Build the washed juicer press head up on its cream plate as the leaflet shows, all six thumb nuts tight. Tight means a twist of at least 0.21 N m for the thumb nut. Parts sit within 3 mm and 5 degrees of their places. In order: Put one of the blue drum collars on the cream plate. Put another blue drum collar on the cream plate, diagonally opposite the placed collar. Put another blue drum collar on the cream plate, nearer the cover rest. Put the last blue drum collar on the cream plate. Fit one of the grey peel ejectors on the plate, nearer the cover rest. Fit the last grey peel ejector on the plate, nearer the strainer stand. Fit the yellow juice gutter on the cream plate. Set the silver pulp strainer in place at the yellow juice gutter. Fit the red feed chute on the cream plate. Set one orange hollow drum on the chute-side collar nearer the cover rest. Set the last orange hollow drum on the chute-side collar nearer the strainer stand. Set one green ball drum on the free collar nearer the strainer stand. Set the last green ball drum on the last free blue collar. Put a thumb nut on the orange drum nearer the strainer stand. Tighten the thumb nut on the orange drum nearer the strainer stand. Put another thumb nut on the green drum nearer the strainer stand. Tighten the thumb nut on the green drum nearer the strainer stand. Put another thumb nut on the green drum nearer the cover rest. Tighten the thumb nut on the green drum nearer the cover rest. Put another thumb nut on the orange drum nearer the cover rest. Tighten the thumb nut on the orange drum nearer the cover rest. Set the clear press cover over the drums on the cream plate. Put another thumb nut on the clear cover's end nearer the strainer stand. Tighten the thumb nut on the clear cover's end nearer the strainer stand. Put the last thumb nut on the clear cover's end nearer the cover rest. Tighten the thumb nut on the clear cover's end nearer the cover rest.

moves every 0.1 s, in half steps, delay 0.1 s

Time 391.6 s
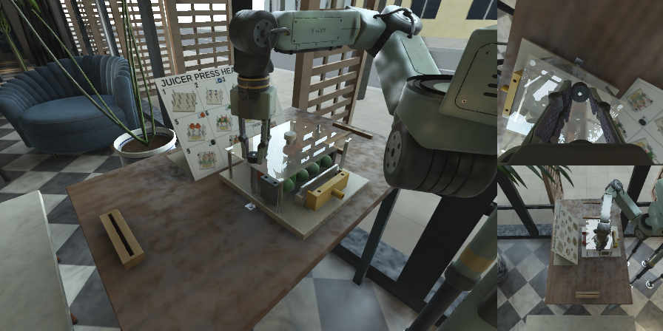C533 R505573372500600500408500538029e587516409

R498500496500536500500
R498500496498526501500
hold
hold
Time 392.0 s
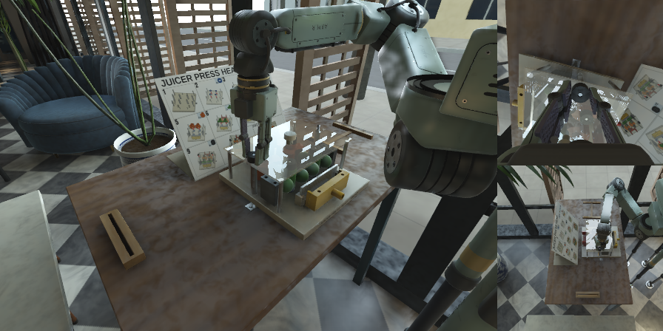C533 R505573371500600501418500558030e587513408

R499500498500502500514
hold
hold
hold
